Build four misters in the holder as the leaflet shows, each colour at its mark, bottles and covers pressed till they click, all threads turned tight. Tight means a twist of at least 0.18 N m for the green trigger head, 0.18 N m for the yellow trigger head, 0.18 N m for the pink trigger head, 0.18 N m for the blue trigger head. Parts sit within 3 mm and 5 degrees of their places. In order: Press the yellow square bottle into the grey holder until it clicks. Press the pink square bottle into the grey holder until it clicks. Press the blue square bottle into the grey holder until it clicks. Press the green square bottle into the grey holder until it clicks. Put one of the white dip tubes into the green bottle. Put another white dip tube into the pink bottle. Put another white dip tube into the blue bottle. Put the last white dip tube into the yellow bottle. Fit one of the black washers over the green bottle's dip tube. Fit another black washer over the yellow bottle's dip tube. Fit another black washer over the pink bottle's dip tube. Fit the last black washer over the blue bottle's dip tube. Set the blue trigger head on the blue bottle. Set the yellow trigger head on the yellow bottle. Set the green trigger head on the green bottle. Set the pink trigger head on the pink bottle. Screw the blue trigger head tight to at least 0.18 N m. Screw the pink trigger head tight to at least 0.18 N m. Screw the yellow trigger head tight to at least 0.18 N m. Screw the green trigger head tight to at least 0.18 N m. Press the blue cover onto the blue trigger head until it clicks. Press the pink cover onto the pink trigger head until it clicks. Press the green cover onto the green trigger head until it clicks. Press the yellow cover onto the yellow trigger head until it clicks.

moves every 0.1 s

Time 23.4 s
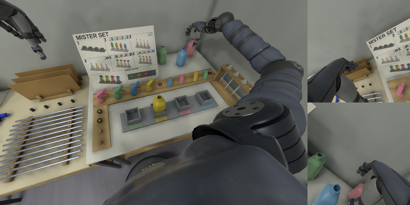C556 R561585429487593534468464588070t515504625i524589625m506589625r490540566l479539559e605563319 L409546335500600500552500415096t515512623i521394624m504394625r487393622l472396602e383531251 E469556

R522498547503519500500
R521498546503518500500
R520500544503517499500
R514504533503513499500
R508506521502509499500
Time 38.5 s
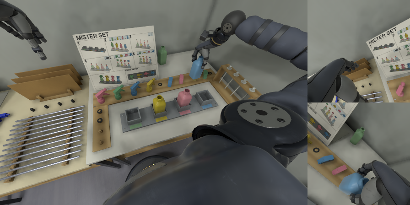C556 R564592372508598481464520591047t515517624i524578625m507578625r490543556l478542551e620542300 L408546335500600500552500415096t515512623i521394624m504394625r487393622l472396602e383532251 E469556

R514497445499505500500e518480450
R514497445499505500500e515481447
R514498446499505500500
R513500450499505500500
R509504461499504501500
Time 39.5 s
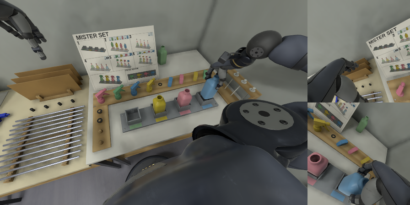C556 R572593339506598480474521594048t515515624i524578625m507578625r490543556l478542551e627530265 L409546335500600500552500415096t515512623i521394624m504394625r487393622l472396602e383531251 E469556

hold
R500501499503498500500
R500502499505497500500
R500507499505497500500
R500512500
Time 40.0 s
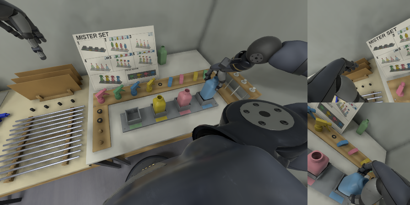C556 R572596339507599486471516594049t515515624i524578625m507578625r490543556l478542551e627530263 L408546335500600500552500415096t515512623i521394624m504394625r487393622l472396602e383532251 E469556

R499516500
R499519500501500500500
R500520499e501503503
R500519499e501505505
R500518500e501504506
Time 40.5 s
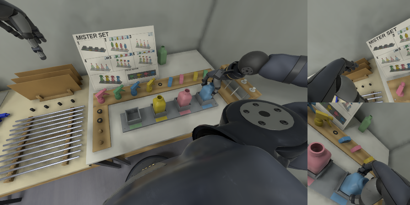C556 R572606340507599487471514595049t515514624i524578625m506578625r490543556l478542551e627531265 L408546335500600500552500415096t515512623i521394624m504394625r487393622l472396602e383532251 E469556

R500515500
R500513499
hold
hold
R501510498
R501509498t502527495i499489499m500489498
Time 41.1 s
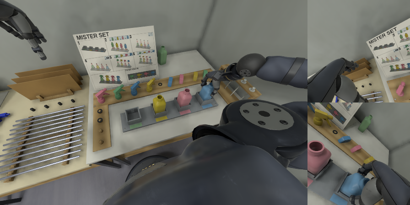C555 R572606341507599488471513595049t514513624i523577625m506576624r490543556l478542551e627531266 L409546336500600500552500415096t515512623i521394624m504394625r487393622l472396602e383532252 E469556

R501504498t501509500i500496500m500496500
R501498498t500499500i500501500m500501500
R501496498t500498500i500502500m500501500
R500492498t500497500i500503500m500502500
R499483498t500496500i500503500m500503500
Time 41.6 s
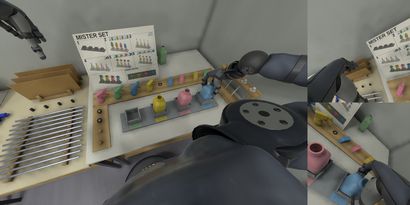C556 R572604339507599487471515594056t514510624i523581625m506580625r490543556l478542551e627531264 L408546335500600500552500415096t515512623i521394624m504394625r487393622l472396602e383531251 E469556

R499474500t500490500i500512500m500512500r500500503l501498503
R495463508500499501500t500484499i500520500m500523499r500499504l500499503e500502502
R490458518t500486500i500514500m500518500r500498507l501498505e501506516
R482467531500498503500i500508500m500508500l500499503e500510536
R475481542500497504500t501498500r500500503
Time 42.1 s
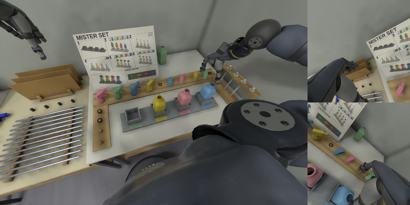C555 R566586350504599487468513594093t514493624i524600625m506601625r490541563l478540556e627532271 L409546335500600500552500415096t515512623i521394624m504394625r487393622l472396602e383532251 E469556

R472493547500497505500i500501500r500500502l500500502
R471500548501497505500r500500502
R471503547501497505500
R471503547501497505500r500500501l501500502
R471503548502498505500r500499501
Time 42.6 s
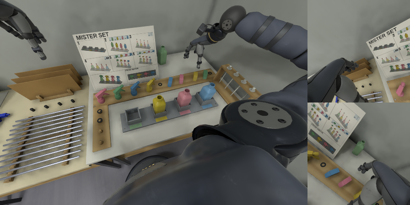C556 R550586375495599487461510592092t515493624i523600625m506601625r490541565l478539559e620542300 L408546335500600500552500415096t515512623i521394624m504394625r487393622l472396602e383532251 E469556

R471504548502498505500
R471503548501497505500
R471503548501497505500
R472503548502497504500
R472503548502497504500e462512535
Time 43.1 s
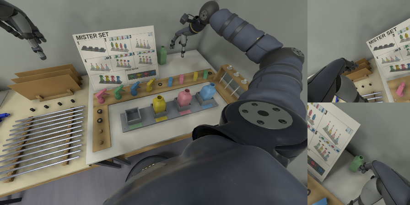C556 R533588401487598487455506589092t515493624i523600625m506601625r490540566l479539559e603554323 L408546335500600500552500415096t515512623i521394624m504394625r487393622l472396602e383531251 E469556

R472503549501498505500
R472502549501498505500
R472505548501498505500
R474506545502498504500
R481508534502498503500
